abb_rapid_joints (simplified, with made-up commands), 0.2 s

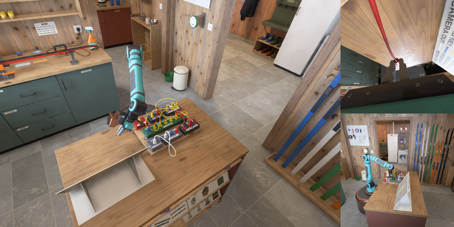R joints 4 -3 107 -38 72 90, 638 -171 108, 8 -60 -80, 99 13 0, 12. Base. Camera 1442 -65 979, -71 20 -67, 23 97 4
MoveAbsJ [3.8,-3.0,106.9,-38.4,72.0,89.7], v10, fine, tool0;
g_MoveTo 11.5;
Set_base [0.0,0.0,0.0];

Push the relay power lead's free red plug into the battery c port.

MoveAbsJ [4.2,-3.3,99.7,-26.2,77.0,78.2], v300, fine, tool0;
g_MoveTo 0.0;
Set_base [0.1,0.1,0.0];
